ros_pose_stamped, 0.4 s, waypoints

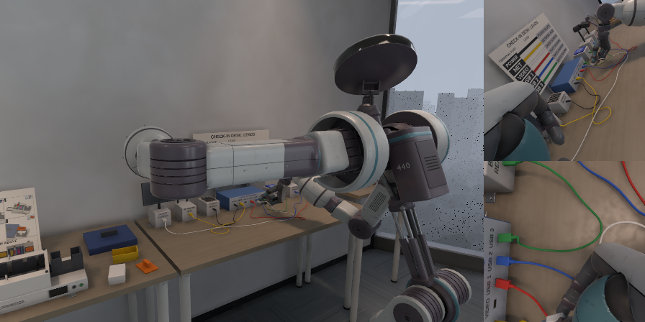R 803 -111 881, 56 69 -45, -5 -52 -85, 0, tips 23 44 154, 25 69 156, 9 56 78. L 595 492 1086, 14 -10 -98, -60 78 -17, 9, tips 24 -38 133, 26 -80 135, 9 -54 93. Base. Camera -509 935 1425, 81 -56 -18, -57 -82 0
right_pose: {position: {x: 0.8034, y: -0.1112, z: 0.8814}, orientation: {x: -0.836, y: 0.166, z: -0.243, w: 0.463}}
right_gripper: {position: 0.0000}
right_thumb: {thumb_x: 0.0226, thumb_y: 0.0444, thumb_z: 0.1536}
right_index: {index_x: 0.0253, index_y: 0.0691, index_z: 0.1555}
right_middle: {middle_x: 0.0086, middle_y: 0.0559, middle_z: 0.0783}
left_pose: {position: {x: 0.5951, y: 0.4923, z: 1.0862}, orientation: {x: -0.324, y: 0.942, z: -0.072, w: 0.052}}
left_gripper: {position: 0.0090}
left_thumb: {thumb_x: 0.0243, thumb_y: -0.0376, thumb_z: 0.1333}
left_index: {index_x: 0.0262, index_y: -0.0796, index_z: 0.1352}
left_middle: {middle_x: 0.0088, middle_y: -0.0544, middle_z: 0.0928}
base: {forward: 0.0000, left: 0.0000, turn_left: 0.000}

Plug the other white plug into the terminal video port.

right_pose: {position: {x: 0.8227, y: -0.1043, z: 0.8733}, orientation: {x: -0.758, y: 0.323, z: -0.239, w: 0.513}}
right_thumb: {thumb_x: 0.0236, thumb_y: 0.0654, thumb_z: 0.1466}
right_index: {index_x: 0.0281, index_y: 0.0485, index_z: 0.1476}
right_middle: {middle_x: 0.0086, middle_y: 0.0554, middle_z: 0.0787}
left_pose: {position: {x: 0.5951, y: 0.4925, z: 1.0862}, orientation: {x: -0.324, y: 0.942, z: -0.072, w: 0.052}}
left_thumb: {thumb_x: 0.0244, thumb_y: -0.0370, thumb_z: 0.1335}
left_index: {index_x: 0.0257, index_y: -0.0800, index_z: 0.1350}
left_middle: {middle_x: 0.0088, middle_y: -0.0544, middle_z: 0.0929}
base: {forward: 0.0000, left: 0.0001, turn_left: 0.000}
